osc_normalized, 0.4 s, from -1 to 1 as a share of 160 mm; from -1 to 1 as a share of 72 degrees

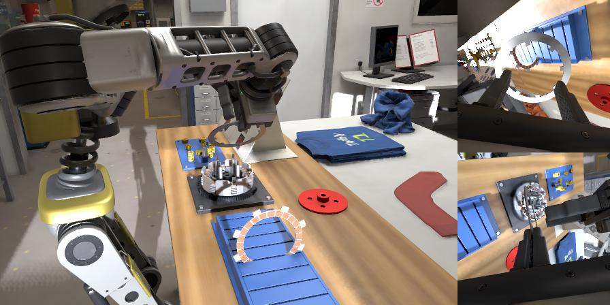R 283 -311 264, 13 70 -70, 13 69 71, 1. L 298 -244 246, -13 -69 -71, 65 48 -58, 66. Base. Camera -13 -915 468, 37 85 -37, 91 -41 -2

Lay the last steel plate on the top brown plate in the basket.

[0.001, -0.002, -0.003, 0.000, 0.000, 0.000, 1.00, -0.008, -0.023, -0.020, 0.000, 0.000, 0.000, -0.20, 0.000, 0.000, 0.000]
